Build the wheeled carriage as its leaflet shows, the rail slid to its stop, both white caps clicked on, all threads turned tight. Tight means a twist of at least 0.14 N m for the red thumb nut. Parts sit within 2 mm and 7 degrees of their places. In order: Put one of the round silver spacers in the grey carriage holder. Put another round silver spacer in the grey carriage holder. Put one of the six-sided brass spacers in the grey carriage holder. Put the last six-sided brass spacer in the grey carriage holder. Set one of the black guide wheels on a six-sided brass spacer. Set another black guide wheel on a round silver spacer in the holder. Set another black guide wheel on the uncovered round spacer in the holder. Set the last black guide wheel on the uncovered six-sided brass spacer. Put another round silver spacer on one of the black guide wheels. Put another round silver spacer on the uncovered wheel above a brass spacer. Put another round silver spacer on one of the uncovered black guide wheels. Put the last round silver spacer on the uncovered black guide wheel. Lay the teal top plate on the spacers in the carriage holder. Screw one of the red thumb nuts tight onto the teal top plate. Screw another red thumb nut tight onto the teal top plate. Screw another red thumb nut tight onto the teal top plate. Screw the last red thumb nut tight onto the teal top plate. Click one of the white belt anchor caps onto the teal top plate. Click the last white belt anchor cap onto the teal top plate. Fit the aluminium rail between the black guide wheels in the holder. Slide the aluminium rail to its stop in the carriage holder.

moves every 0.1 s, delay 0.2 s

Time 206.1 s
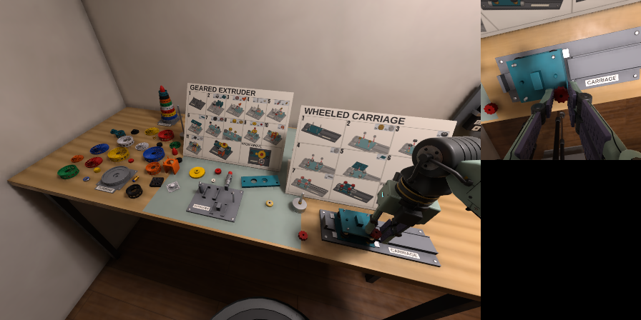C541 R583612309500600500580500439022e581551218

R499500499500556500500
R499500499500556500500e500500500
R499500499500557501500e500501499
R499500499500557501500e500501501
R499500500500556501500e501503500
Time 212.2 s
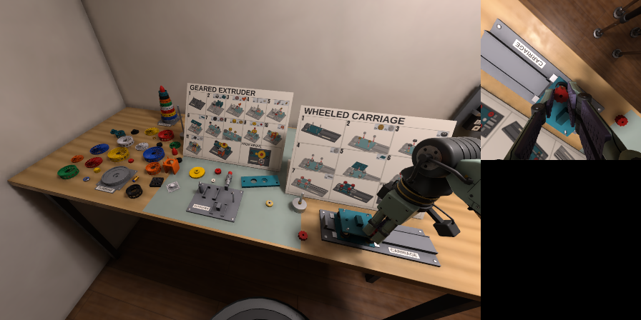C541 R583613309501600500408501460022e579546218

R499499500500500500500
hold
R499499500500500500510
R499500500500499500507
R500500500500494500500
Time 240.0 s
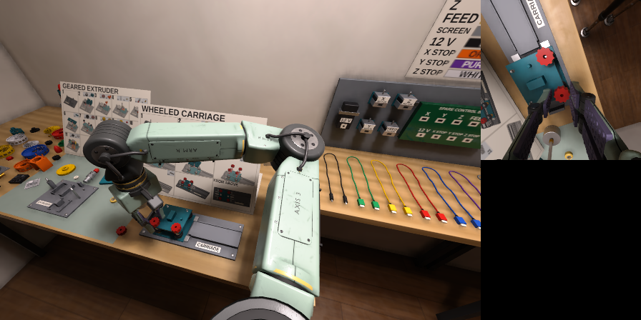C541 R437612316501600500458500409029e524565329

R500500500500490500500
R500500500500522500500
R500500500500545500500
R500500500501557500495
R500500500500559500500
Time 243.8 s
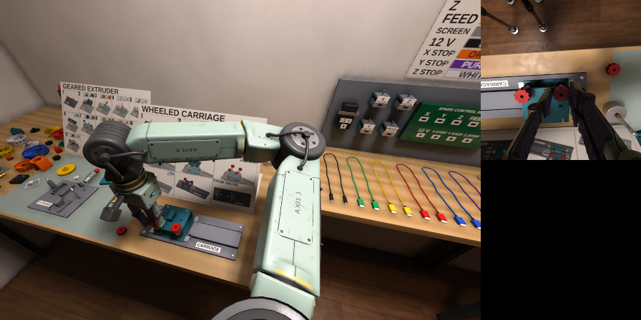C541 R436612316501600500401501510029e525565328

R500500500499441500500e501499500
R500501500499442500500e501499500
R500500500500443500500
R500500500500441500500
R499500501500445501489
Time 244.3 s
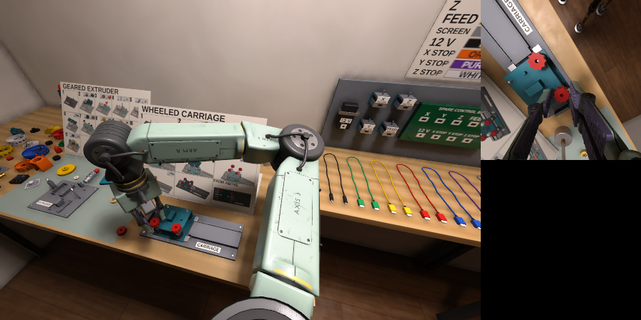C541 R437612316501600500441500420029e524566329

R500500500500464500500
R500500499500491500500
R500500500500522500500
R500500500500545500500
R500500500500557499495
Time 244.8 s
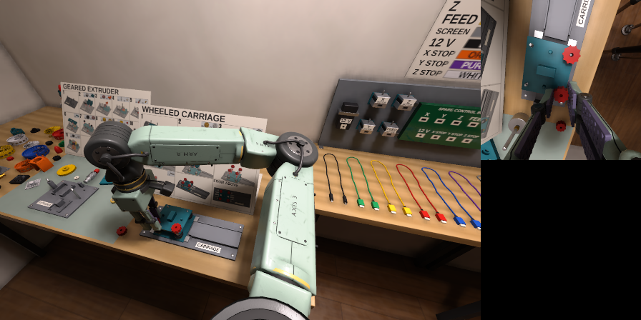C541 R436612316500600500494500400022e524569329

R500500500500559499500
R500500500500558500500
R500500500501558500500
R500500500501558499500
R500500501500558499500
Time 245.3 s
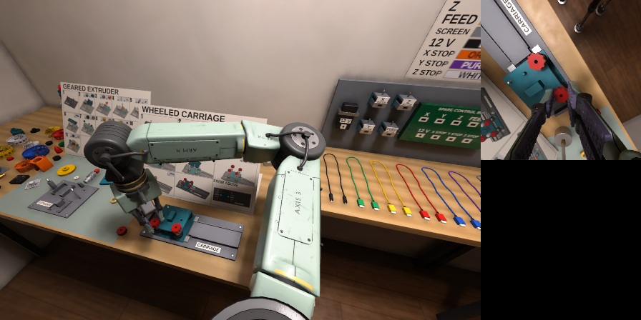C541 R436612316500600499413500451022e525560327

R500500501500558500500
R500500501501558500500
R500500501501558499500e500489496
R500499501501559499500e500494498
R500499501500559500500e500499499
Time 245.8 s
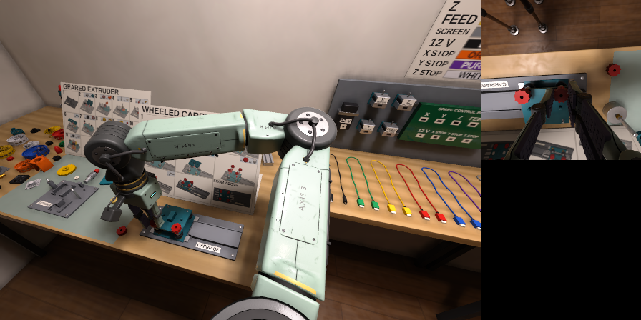C541 R436612316500600500413500549022e526551324

R500499501500559500500e500498499
R500499501500559500500e500503501
R500499501501554499500e499503502
R500499501500535499500
R501499501500515500500
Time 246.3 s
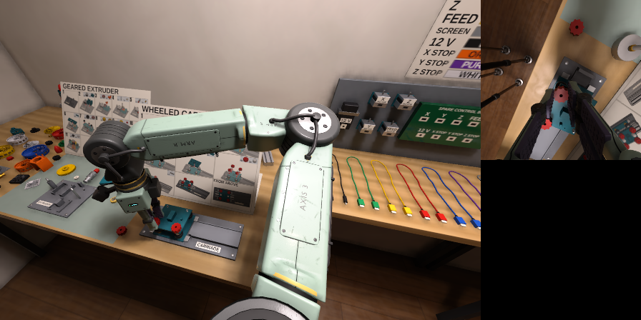C541 R436612316500600499497501600022e526551324

hold
hold
R500500500500500500500
hold
hold
hold
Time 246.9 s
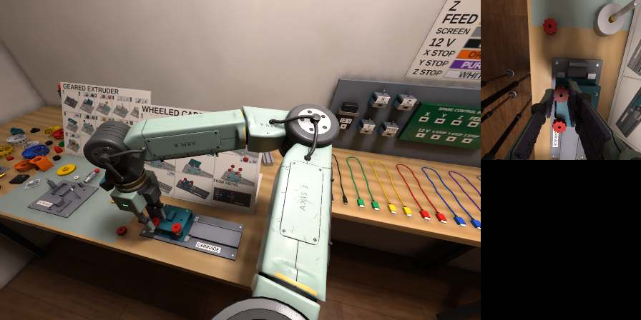C541 R436612316500600499520501598022e526551324

R501500501500498500510
R501500501500494499507
R500500501500475500500
R499500500500455500500
R500500500500444500500
R500500500500441500500
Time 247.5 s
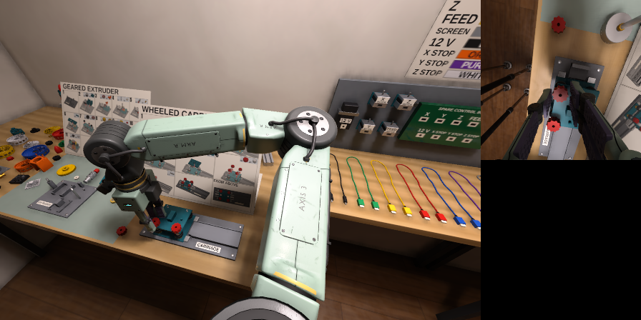C541 R436612316500600500487500599029e526555326

R500500500500442500500
R500500499500443500500
R500500500500441500500
R500500500500442500500e499508502
R500500500500442500500e500500500
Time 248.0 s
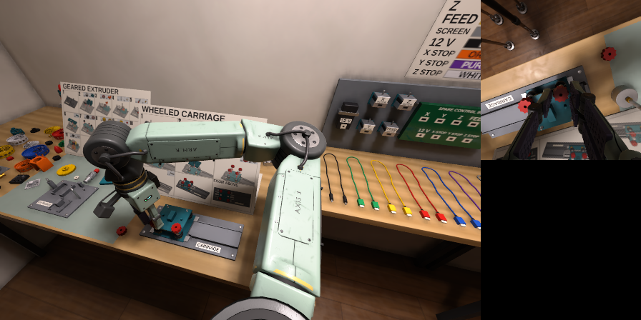C541 R436612316500600500408500539029e525564328

R500500500500442500500
R500500500499441500500e501496499
R500500500499441500500
R500500500500441500500e500504501
R500501500500441501500
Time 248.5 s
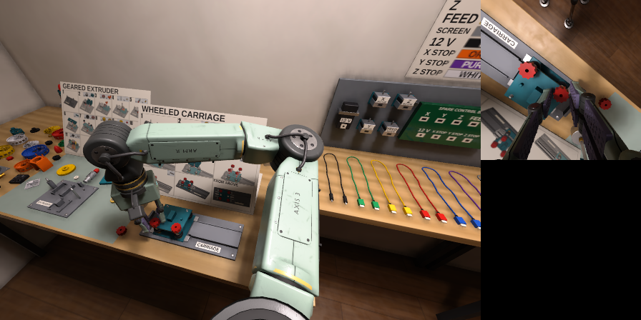C541 R436612316501600500419500441029e525564328

R500500500500442501500
R500500500500446500489
R500500500500465500500
R500500500500491500500
R500500500500522500500
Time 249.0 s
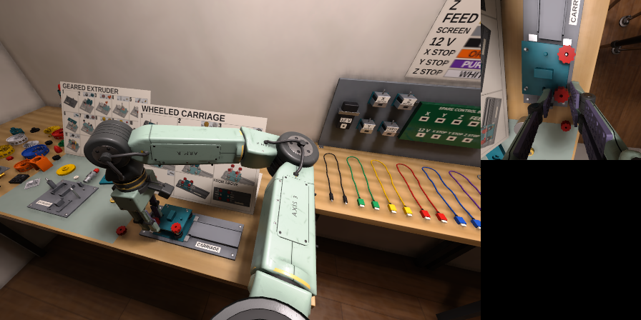C541 R436612316500600500497500400026e523571330

R500500500500545499500e504474495
R500500500500556499500e506463492
R500500501501559499495
R500500501501559500500
R500500501501559500500e502486496
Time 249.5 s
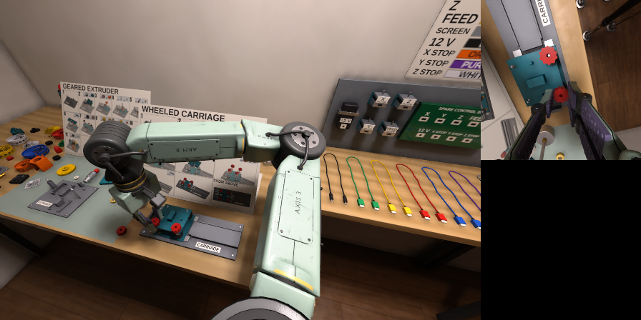C541 R436612316500600499433500426022e525560327

R500500501500558500500
R500499501500558500500
R500499501500559499500
R500499501501559499500e500486495
R500499501501559499500e500492497
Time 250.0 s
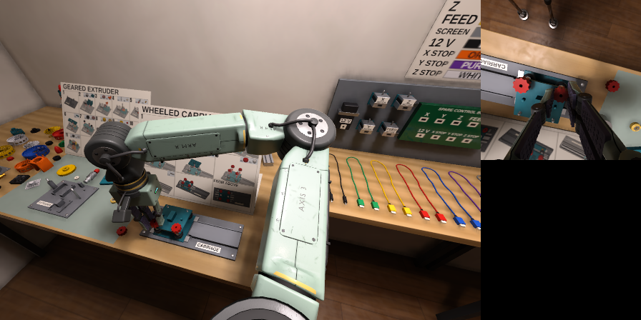C541 R436613316500600499402500519022e526552325

R500499501501558500500e500501500
R500499501500559500500e500501500
R500499501500559500500e500503501
R501499501501559499500e500496499
R501499501501554499500e499504502
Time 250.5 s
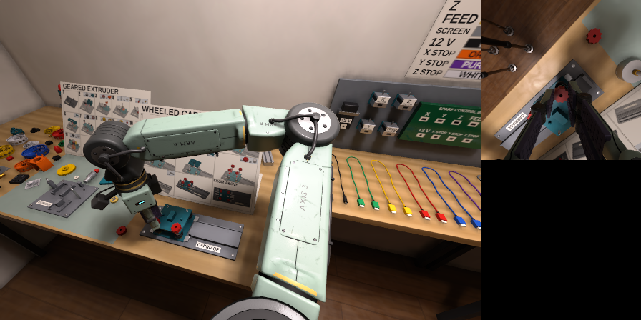C541 R436612316500600499468501595022e526551324

R501499501501536499500
R501499501500515500500
hold
hold
R500500500
